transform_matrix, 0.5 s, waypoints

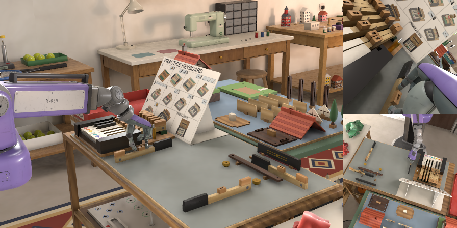R 586 217 48, -5 -15 -99, 99 15 -7, 19, tips 15 21 122, 15 74 123, 6 37 87, -9 31 79, -18 32 71. Base. Camera -21 -1326 714, 41 86 -31, 90 -44 -4
matrix: -0.163 0.986 -0.045 0.586 0.977 0.155 -0.147 0.217 -0.137 -0.068 -0.988 0.048; gripper: 0.019; thumb: 0.015 0.021 0.122; index: 0.015 0.074 0.123; middle: 0.006 0.037 0.087; ring: -0.009 0.031 0.079; little: -0.018 0.032 0.071
base: 0.000 0.000 0.000

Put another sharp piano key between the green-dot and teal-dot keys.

matrix: -0.163 0.985 -0.046 0.586 0.977 0.155 -0.147 0.217 -0.137 -0.069 -0.988 0.048; gripper: 0.008; thumb: 0.015 0.028 0.122; index: 0.016 0.063 0.122; ring: -0.009 0.032 0.078; little: -0.018 0.033 0.071
